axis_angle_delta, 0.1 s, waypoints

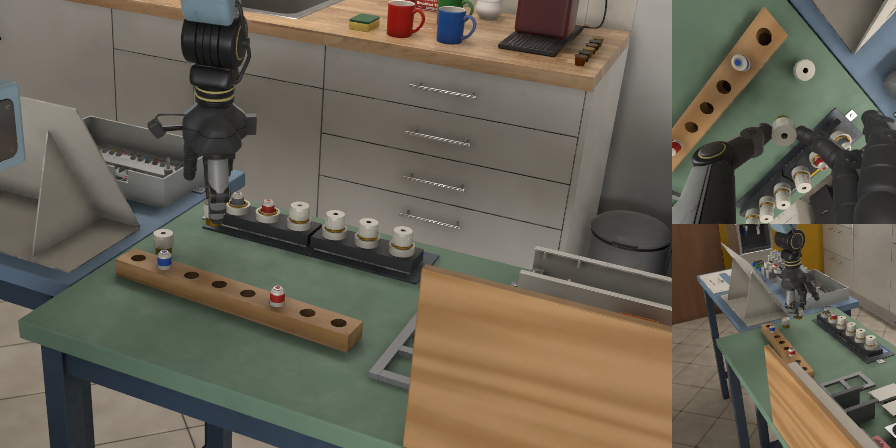R 714 74 108, 7 5 -100, 71 70 9, 27, tips 0 -26 175, 30 107 171, 0 24 177, -30 107 171. Camera -410 -792 742, 79 45 -43, 51 -86 5

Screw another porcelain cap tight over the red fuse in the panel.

position: 3.0 -0.3 1.2; rotation: -0.10 0.20 0.97 1.7; gripper: 1.3; thumb: 0.0 1.0 -0.3; index: 0.0 -0.2 0.1; middle: 0.0 -1.5 -0.5; ring: 0.0 0.1 0.0
